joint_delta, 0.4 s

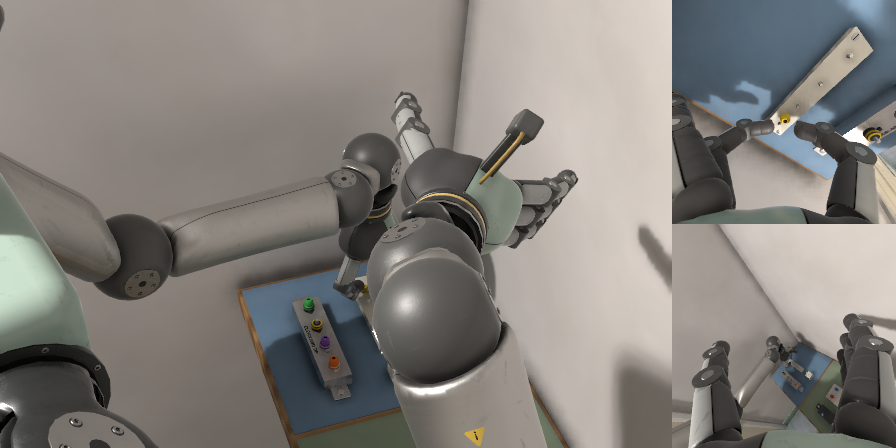R joints 57 46 -9 144 -84 -18 -123, 504 -109 1345, 73 62 -29, 50 -77 -40, 126, tips 0 -75 145, 23 74 147, 0 74 147, -23 74 147. L joints 34 -1 -6 58 35 -91 -8, 645 243 809, 1 3 -100, -94 -35 -2, 20, tips 0 20 128, 23 -102 129, 0 -18 130, -23 -103 129. Torso joints 817. Base. Camera 16 -624 1902, 41 62 -67, 84 -55 1

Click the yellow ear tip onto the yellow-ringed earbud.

L500497508490496512500499t500500500i500500500m500501500r500501501 B500500500
